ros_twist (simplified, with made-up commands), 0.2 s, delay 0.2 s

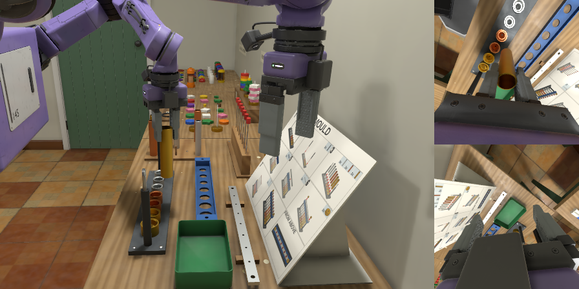R 602 -349 329, 0 0 -100, -77 -64 0, 94. L 435 6 215, -1 1 -100, 96 27 0, 31. Base. Camera 408 -809 498, 17 92 -35, 98 -18 2

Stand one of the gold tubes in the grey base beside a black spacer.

right_twist: {linear: {x: 0.000, y: 0.000, z: 0.000}, angular: {x: 0.00, y: 0.00, z: 0.00}}
right_gripper: {position: 0.094}
left_twist: {linear: {x: -0.086, y: -0.179, z: -0.074}, angular: {x: 0.00, y: 0.00, z: 0.00}}
left_gripper: {position: 0.020}
cmd_vel: {linear: {x: 0.000, y: 0.000}, angular: {z: 0.00}}
